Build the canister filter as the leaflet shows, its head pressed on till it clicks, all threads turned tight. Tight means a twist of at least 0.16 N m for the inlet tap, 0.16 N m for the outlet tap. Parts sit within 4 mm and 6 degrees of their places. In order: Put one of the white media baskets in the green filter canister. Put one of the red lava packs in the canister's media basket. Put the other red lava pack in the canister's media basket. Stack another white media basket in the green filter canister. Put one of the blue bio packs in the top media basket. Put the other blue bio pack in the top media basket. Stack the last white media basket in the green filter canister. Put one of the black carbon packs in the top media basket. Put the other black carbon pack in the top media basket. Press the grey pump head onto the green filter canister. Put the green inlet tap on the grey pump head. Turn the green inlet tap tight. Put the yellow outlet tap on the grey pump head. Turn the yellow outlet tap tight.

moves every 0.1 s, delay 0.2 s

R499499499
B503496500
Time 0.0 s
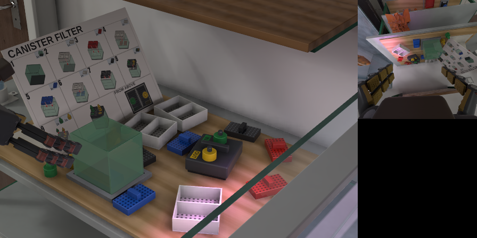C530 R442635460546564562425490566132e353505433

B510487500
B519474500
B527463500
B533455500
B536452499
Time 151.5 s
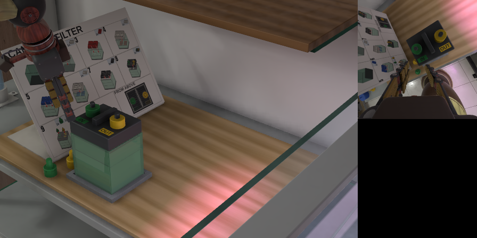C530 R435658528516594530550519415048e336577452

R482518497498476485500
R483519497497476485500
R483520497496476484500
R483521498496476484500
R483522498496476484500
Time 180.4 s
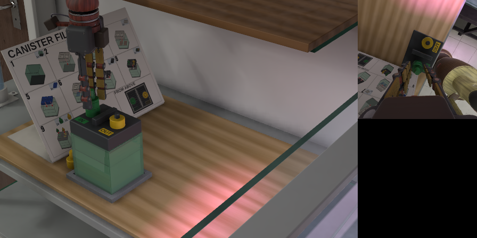C530 R450654536500600500492500400041e367575473

R500499498500478500500
R499499499500491500500
hold
R500498499500500500482
hold
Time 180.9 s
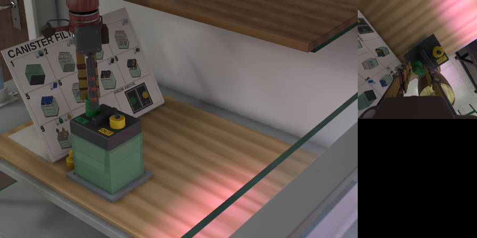C530 R450654536500600500529500404041e367575473

hold
hold
hold
hold
hold
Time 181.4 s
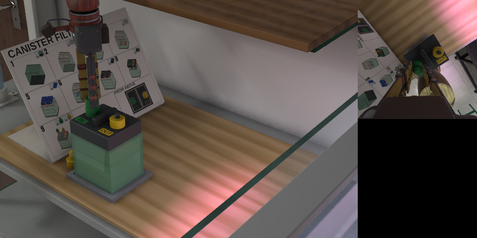C530 R450654536500600500529500404031e367575473

hold
R499499498500503500490
R499499498500516500500
R499499498500532500500
R499499498500547500500
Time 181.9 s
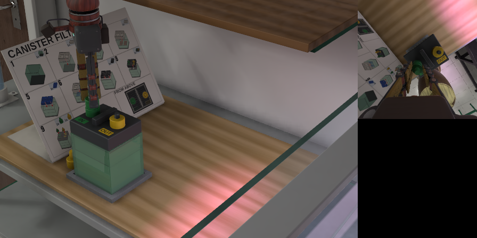C530 R450654536500600500521500402030e367575473

R499499498500555500500
R499499498501558500500
R500499499501559500500
R500499499500559500500
R500498499500558500500
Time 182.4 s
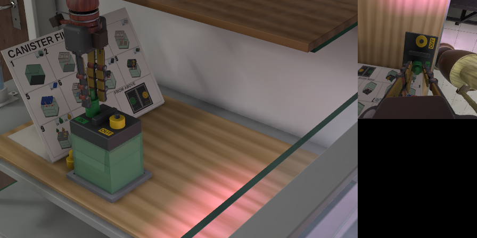C530 R450654536500600499435500424030e367575473

R500498499501549499500
R500498499501538499500
R500498499500528499500
R500498499500522499500
R500498499500516499500
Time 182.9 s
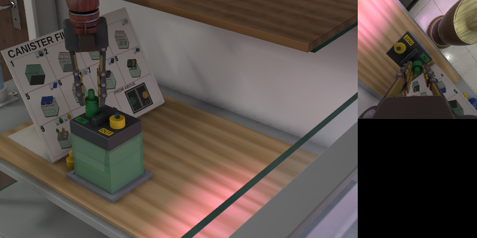C530 R450654536500600499400500492030e367575473

R500498499501513499500
R500498499501508499500
hold
hold
R500498498500501499514
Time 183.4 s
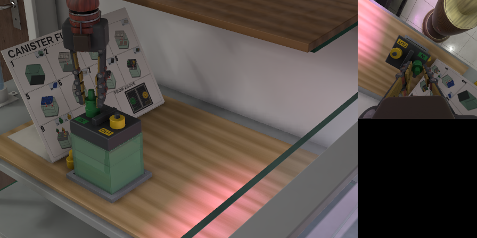C530 R450654536500600499400500510030e367575473

hold
hold
hold
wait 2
R500499499
hold
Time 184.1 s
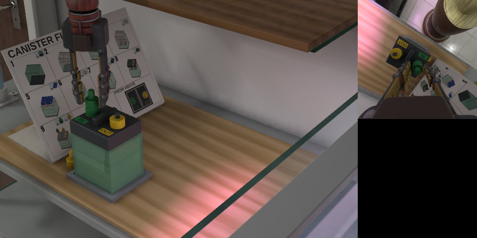C530 R450654536501600499401501510044e367575473

hold
hold
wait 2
R499485498
R499472499501499500488
R497464499502496499500
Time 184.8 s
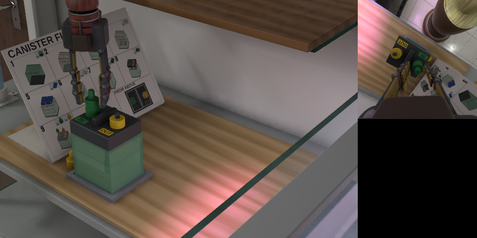C530 R450653536500600499401501511044e367575473

R493470500502491497500
R486480502504484494500
R481493503506478492500
R479501503506474490500
R479505502506473489500
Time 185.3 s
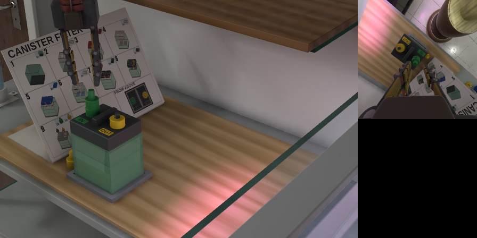C530 R446641538508600506401508490032e359574467

R481509502505473488500
R482514500504473487500
R484521499503473486500
R486527497502473486500
R488534495501474486500
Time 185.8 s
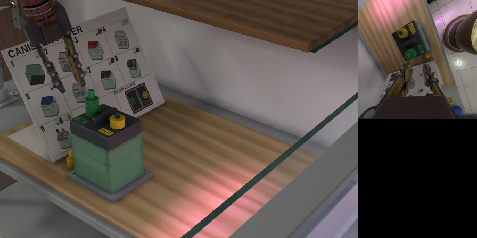C530 R436648539523595520420530448032e344576453

R490538494501475486500
R490542494500476485500
R490543494500476485500
R489543494499477484500
R491540494499479485500
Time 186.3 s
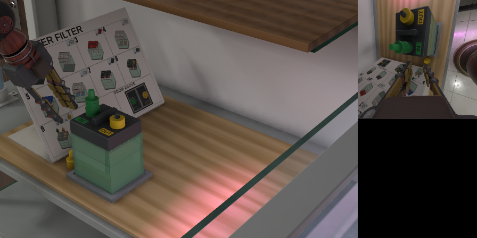C530 R431668537535588533460546420032e335581443

R492532495498484488500
R495523496499489491500
R497511498500494495500
R499504498
R500499499500500500500
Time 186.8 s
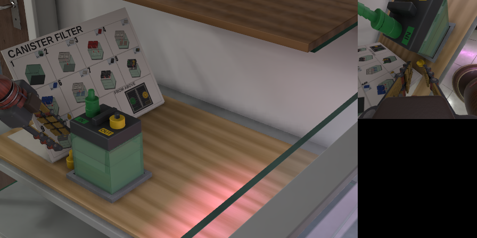C530 R427683536541581541491548413032e331585439

R500499499
hold
hold
R502501501494500504500
R505504504489501508500
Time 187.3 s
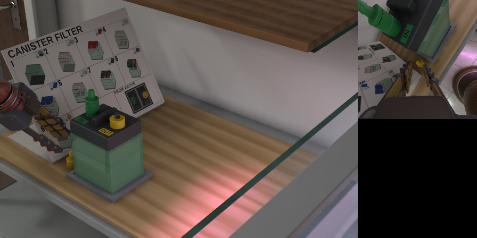C530 R427683536541581541491548413032e331585439

R509506509483501512500
R510508510481501513500
R509508510481501513500
R507509508482502513500
R506509506484502511500
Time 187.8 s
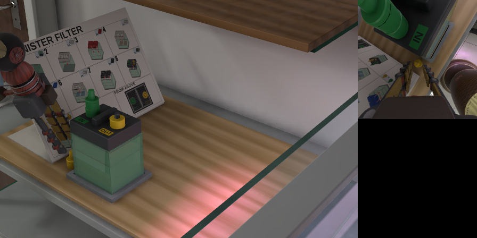C530 R431687540525595516483521404032e350578457

R506512505487501509500
R504514502492500505500
R502514500497500502500
R500510498
R499506498
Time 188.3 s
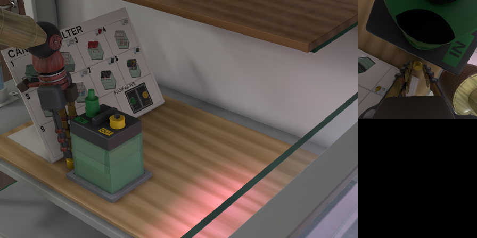C530 R433693542512599497480499402032e363578472

R500502499500500500500
R500500499500500500468
hold
hold
hold
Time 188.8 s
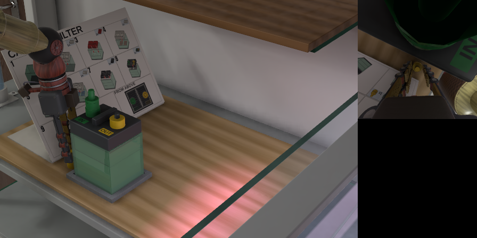C530 R433696542512599497480500402032e364578474

hold
hold
hold
hold
hold
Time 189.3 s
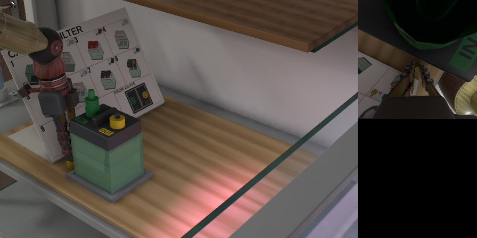C530 R433696542512599497480500402014e364578474

hold
hold
hold
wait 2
R499485499500499500500
R499469498500498501500
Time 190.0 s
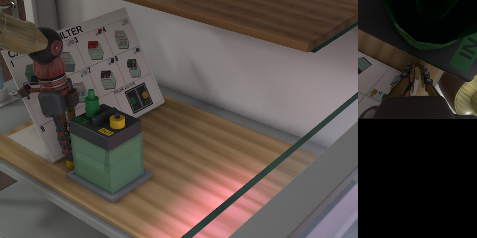C530 R433696542512599497480500402014e364578474

R498452497501493501500
R497445496501488502500
R498442494500482503500
R499443491500479504500
R503445488500477503500
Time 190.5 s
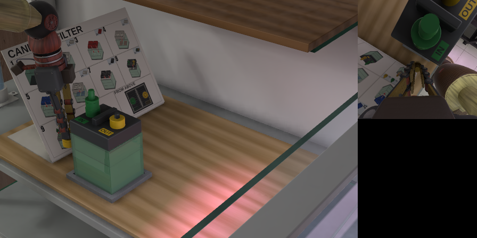C530 R432674541510600500496500400014e358576466

R506448485500476502500
R512454481500475501500
R518460479500475501500
R525468478500475500500
R530475478500475499500
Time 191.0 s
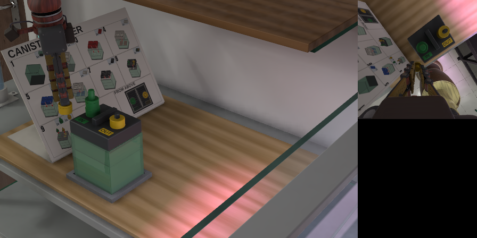C530 R436650534505600504537502407014e353574462

R536483479500475498500
R540488481500475497500
R543494485500476496500
R542500489501478496500
R534506493501483497500
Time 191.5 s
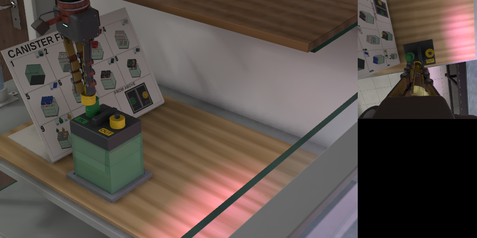C530 R454642524505600508573502431014e360574467

R523509496501488497500
R511507498
hold
hold
hold
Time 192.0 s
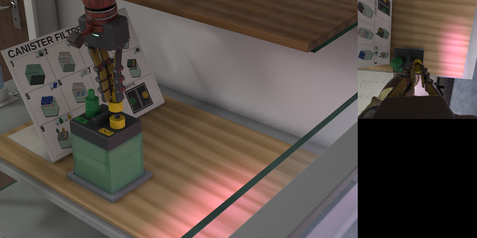C530 R465645523507599510584500446014e366574470

hold
hold
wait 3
R500501500
R500503500501499499500
R500506499
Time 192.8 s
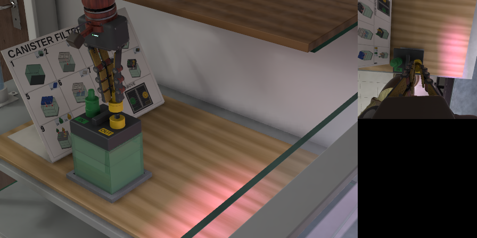C530 R465645523507599510584500446014e366574470

R500506498
R500506499
R499505499
R499504499
R499502499
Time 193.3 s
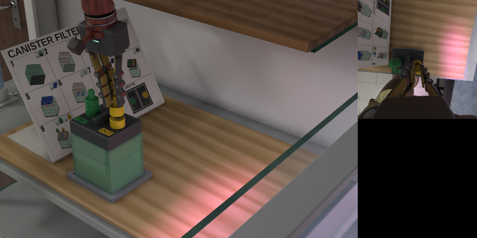C530 R465649523507599511584500446014e366574469

hold
hold
R499499499
hold
hold
hold
R499498499
hold
hold
hold
R499498499500500500532
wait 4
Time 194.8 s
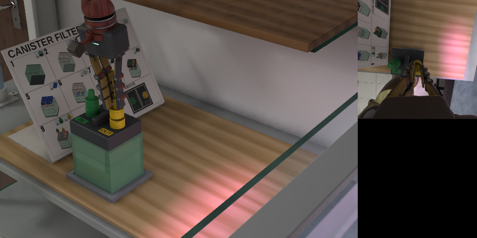C530 R465649523508599511584499446014e365574469

hold
R500499499
hold
hold
hold
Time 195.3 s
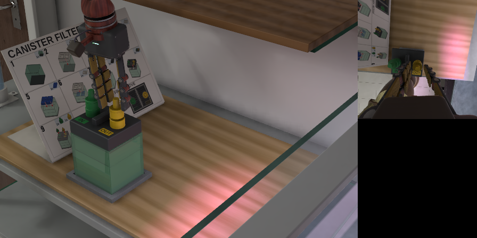C530 R465649523508599511584499446046e365574469

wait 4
R500500499500497500500
R500502499499493500500
R500502500498490500500
R499501500497488500500
R499500500497486500500
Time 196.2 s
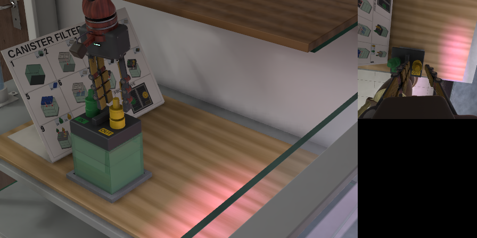C530 R465650523507599510588499453046e366575470

R499501499497485501500
R500501499497485501500
R500501499497486500500
R500500499497486500500
R499500499497486500500
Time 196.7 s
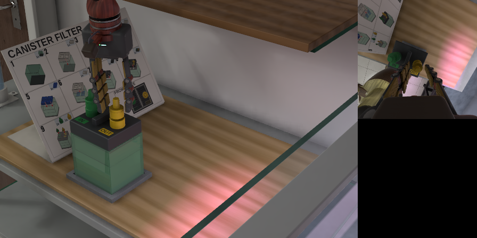C530 R466651523504600506597498477046e369575471

R500500500497486501500
R500501500497486501500
R500501499498486501500
R500500499498487501500
R499500499498489501500
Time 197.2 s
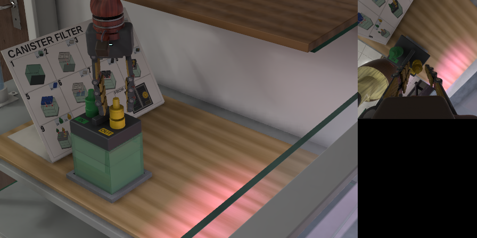C530 R466652523501600502600499502046e372575473

R500500500499492500500
hold
R499498499500499500500
hold
hold
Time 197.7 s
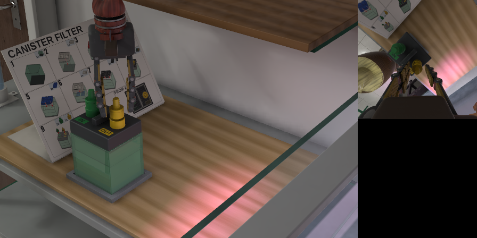C530 R466653523501600500599499514046e373575474

hold
R500501499
R500503498
R499503498
hold
R499499499
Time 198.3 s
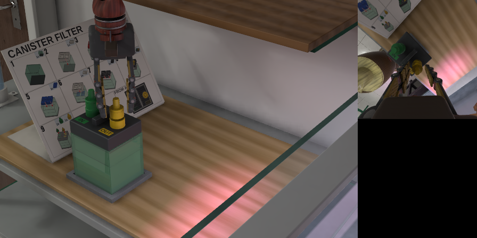C530 R466654523500600500599500513046e373575474

hold
R500499499500500500481
hold
hold
hold
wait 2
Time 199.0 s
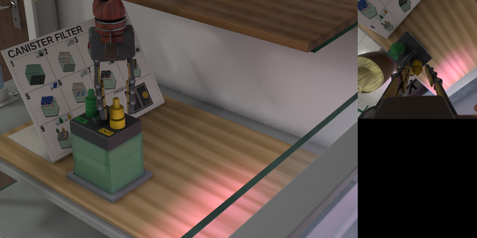C530 R466654523500600500599500513045e373575474

hold
hold
hold
hold
R499498499500509500500
R499498499500524500500
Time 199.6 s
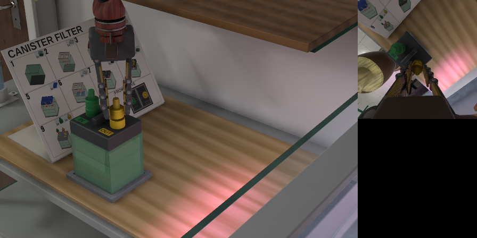C530 R466654523500600500599500514030e373575474

R499498499500539500500
R499498499500549500500
R499498499501555500500
R500498499501557500500
R500498499501558500500
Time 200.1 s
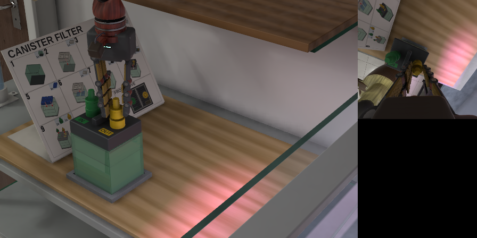C530 R466654523500600499591499458030e373575474

R500498499500558500500
R500498499501557500500
R500498499501557500500
R500498499501558500500
R500498499501558500500
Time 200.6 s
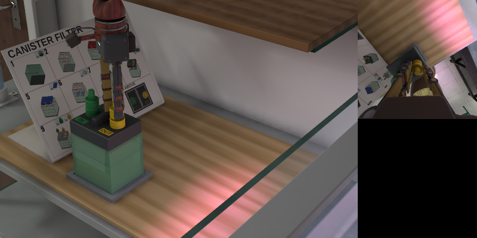C530 R465654523500600499513499401030e373576474

R500498499501558500500
R500498499501557500500
R500498498501557500500
R500498498500557500500
R500498498500558499500
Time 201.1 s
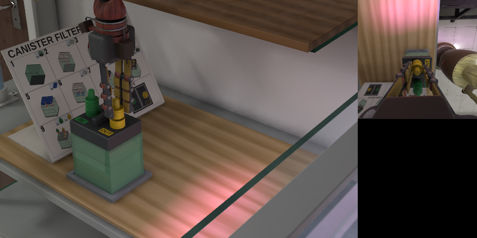C530 R465654524499600500423499436030e374576474

R500498498500558499500
R500498498500558500500
R500498498500557500500
R500497498500553500500
R500497498500544500500
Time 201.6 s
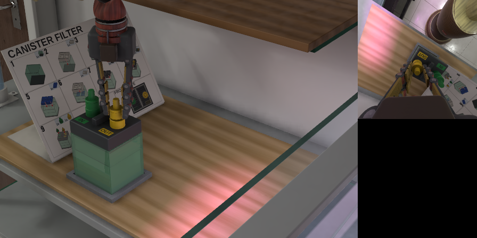C530 R466654524499600500405499531030e373576474

R500497498500530500500
R499497498500515500500
R499497498500504500510
hold
hold
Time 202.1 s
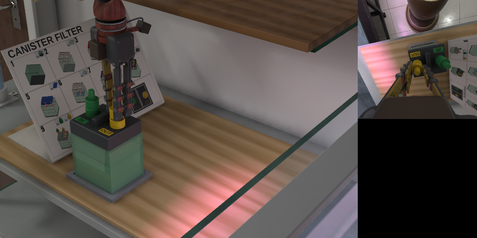C530 R466654524500600500436500577030e373576474

hold
hold
hold
hold
hold
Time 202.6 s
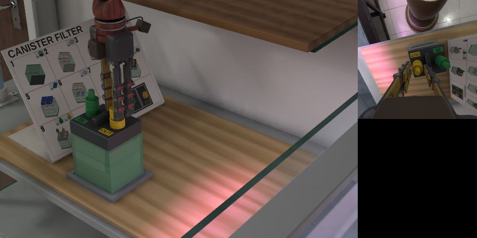C530 R465654523500600501435500576041e373575474

R500499499500492500500
R499499499500476500500
R499499499500460500500
R499499499500449499500
R500498499500444499500
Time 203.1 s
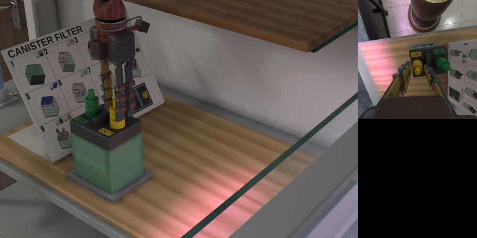C530 R466654523500600500421499561041e373576474

R499498499500442500500
R499498499500442500500
R500499499500442500500
R500499499500441500500
R500499499500441500500
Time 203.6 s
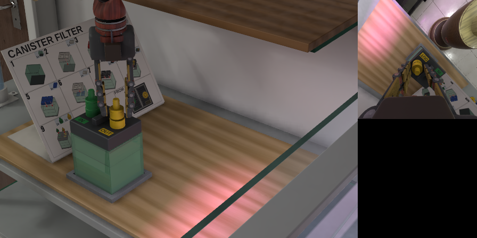C530 R466654523500600500405500468041e373576474

R499498499500441500500
R499498498500442500500
R499498498500442499500
R500499499500442499500
R500499499500441500500
